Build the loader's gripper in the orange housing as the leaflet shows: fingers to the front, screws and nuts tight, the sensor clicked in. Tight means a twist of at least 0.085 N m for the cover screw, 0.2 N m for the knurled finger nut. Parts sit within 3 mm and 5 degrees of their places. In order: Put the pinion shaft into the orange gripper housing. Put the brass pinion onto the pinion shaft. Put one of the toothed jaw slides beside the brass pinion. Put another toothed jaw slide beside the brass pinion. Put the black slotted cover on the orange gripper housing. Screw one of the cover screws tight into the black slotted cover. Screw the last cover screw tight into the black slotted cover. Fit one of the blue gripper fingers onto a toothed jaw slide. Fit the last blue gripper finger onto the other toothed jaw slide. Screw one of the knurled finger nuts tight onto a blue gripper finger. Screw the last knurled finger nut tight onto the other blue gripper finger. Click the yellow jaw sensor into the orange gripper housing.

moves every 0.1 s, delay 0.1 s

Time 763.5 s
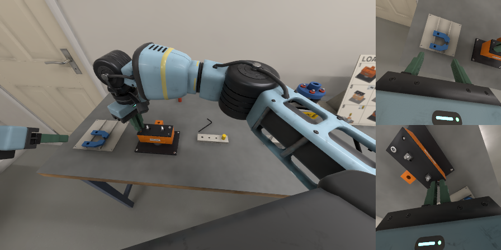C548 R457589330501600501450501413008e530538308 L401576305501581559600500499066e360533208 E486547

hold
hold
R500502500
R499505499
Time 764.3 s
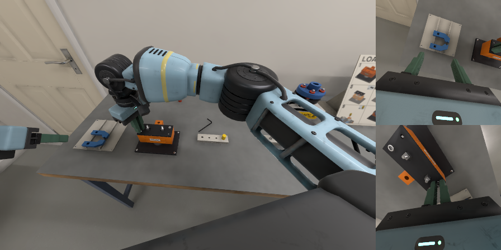C548 R457591329501600501451501413008e531539308 L401576305501581559600500499066e360533208 E486547

hold
R500502501500522500500
R501502501500545500500
R501502501500554499500
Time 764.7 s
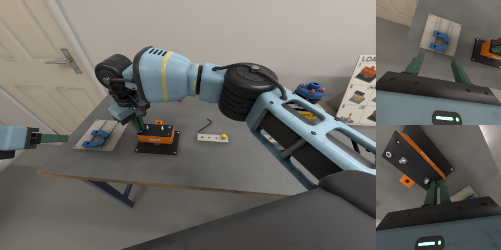C548 R457591330500600501427501432008e531539309 L401576305501581559600500499066e360533208 E486547

R501502501499555499500
R501502501499556500500
R501502501500556500500
R501502501500555499500
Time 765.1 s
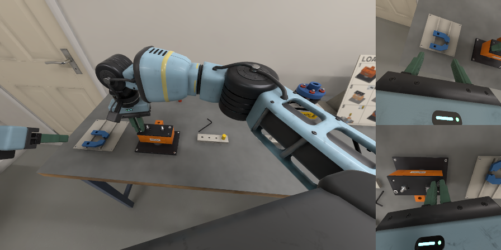C548 R457591330500600501400500506008e531538309 L401576305501581559600500499066e360533208 E486547

R501502500500555499500
R501502500499556499500
R501502500499556500500
R501502500500555500500e500497501
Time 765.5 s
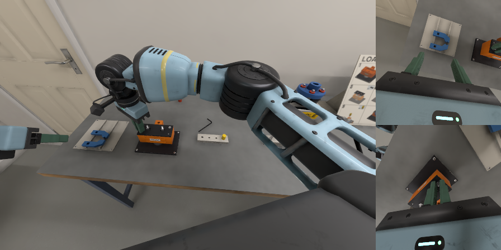C548 R457591330500600501436500577008e531538309 L401576305501581559600500499066e360533208 E486547

R501502500500555499500
R500502500499555499500
R500502500499552499500
R500502500500533500500
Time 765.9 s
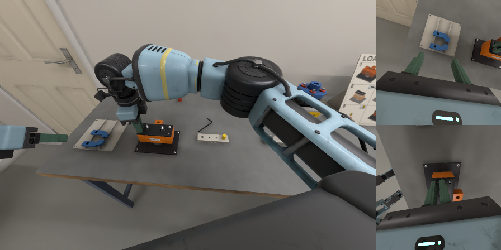C548 R457590329501600501500499600008e531536308 L401575305501581559600500499066e360533208 E486547

R500502500500513500500
hold
hold
R500502500500522500500
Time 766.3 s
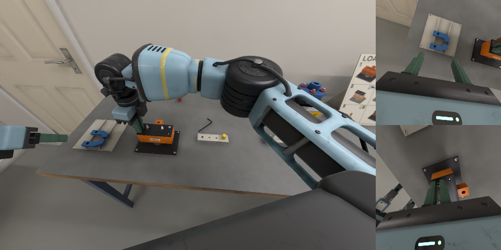C548 R457590329501600501520499598008e531536308 L401575305501581559600500499066e360533208 E486547

R500502500500545500500
R500502500499554499500
R500502500499555499500
R500502500500555499500e499494498
